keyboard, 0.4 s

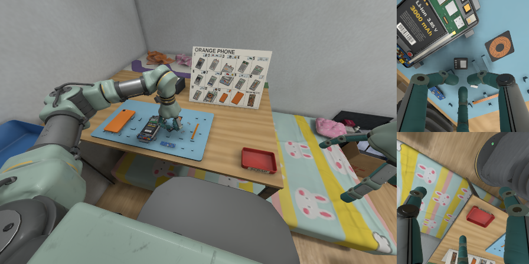R 377 303 140, 0 100 0, -97 0 26, 142, tips 0 -82 147, 71 41 147, -71 41 147. L -121 460 436, -1 100 -1, 25 1 97, 18, tips 0 17 133, 15 -9 132, -14 -8 132. Base. Camera 500, 0 75 66, 100 0 0

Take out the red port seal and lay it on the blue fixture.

L> a76 f1 s33
